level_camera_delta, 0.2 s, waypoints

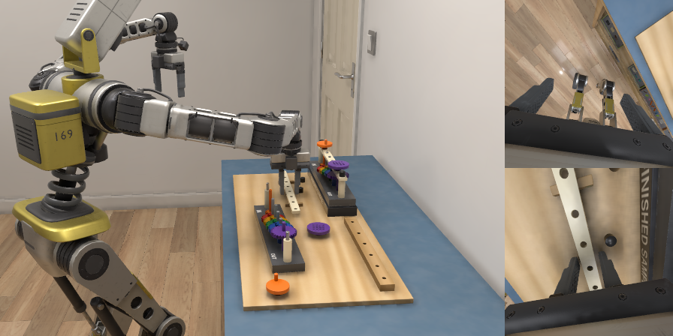R 101 579 1461, 0 100 0, 100 0 6, 32. L -267 320 1670, 0 100 0, 70 0 -71, 110. Base. Camera 610, 0 33 94, 100 1 0

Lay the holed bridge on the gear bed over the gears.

R500501500500500500468 B500500500
